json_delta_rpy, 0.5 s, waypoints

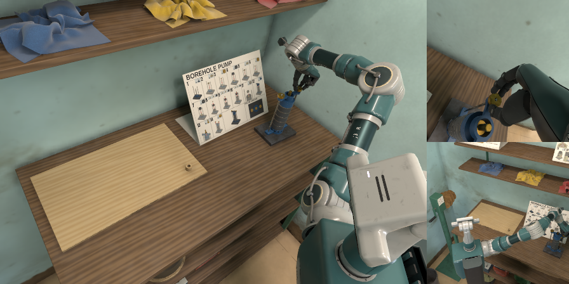R 91 -764 240, 0 -1 -100, -77 -64 0, 20, tips 14 30 123, 24 63 125, 6 66 125, -10 41 58, -22 41 52. Base. Camera 340 260 886, 4 -69 -72, -98 -18 12

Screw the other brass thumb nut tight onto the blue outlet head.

{"arm": {"position": {"x": 1.3, "y": 1.4, "z": -3.0}, "rotation": {"roll": 0.4, "pitch": 0.2, "yaw": -43.0}, "grip": 0.07, "thumb": {"thumb_x": 0.6, "thumb_y": -0.6, "thumb_z": 0.0}, "index": {"index_x": 0.2, "index_y": 1.5, "index_z": 0.2}, "middle": {"middle_x": 0.3, "middle_y": 1.1, "middle_z": -0.1}, "ring": {"ring_x": 0.1, "ring_y": -0.2, "ring_z": -0.4}, "little": {"little_x": 0.3, "little_y": 0.8, "little_z": -0.7}}}
